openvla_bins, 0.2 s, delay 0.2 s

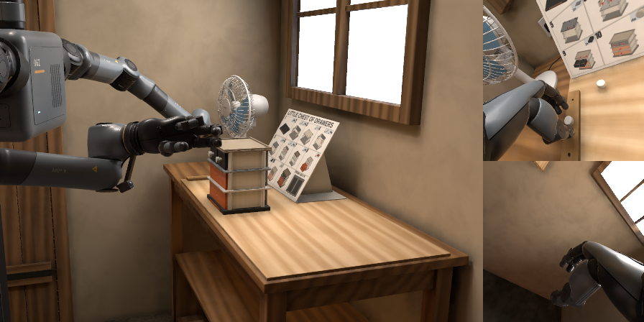R -76 -34 931, 52 6 -85, 83 -25 50, 50, tips 17 14 124, 27 80 125, 6 80 125, -13 40 67. L -78 25 2062, -1 98 21, -67 15 -73, 32, tips 17 -22 124, 26 -71 125, 6 -71 124, -13 -40 67. Base. Camera 1262, 1 -98 -21

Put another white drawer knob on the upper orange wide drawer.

128 128 128 128 128 128 133 128 128 128 128 128 128 128 128 128 128 128 128 128 129 128 128 128 128 87 128 128 128 128 128 128 128 128 128 128 128 128 128 128 128
